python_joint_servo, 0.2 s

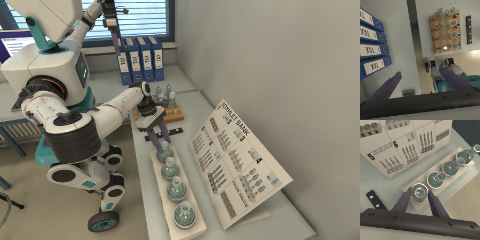R joints 113 63 -116 127 -105 86 110, 421 -323 128, 25 -26 -93, -71 -70 0, 54. L joints 137 67 -94 117 -53 115 -121, 300 299 352, 0 0 -100, 0 -100 0, 128. Torso joints 324. Base. Camera 322 -805 672, 25 73 -63, 95 -31 2
right.servo_j([1.973, 1.092, -2.025, 2.222, -1.832, 1.507, 1.915])
right.gripper.move(0.054)
left.servo_j([2.394, 1.163, -1.633, 2.043, -0.923, 2.013, -2.120])
left.gripper.move(0.128)
torso.move(0.324)
base.move(0.000, 0.000, 0.000)

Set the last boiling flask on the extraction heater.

right.servo_j([1.974, 1.093, -2.025, 2.222, -1.831, 1.506, 1.914])
right.gripper.move(0.058)
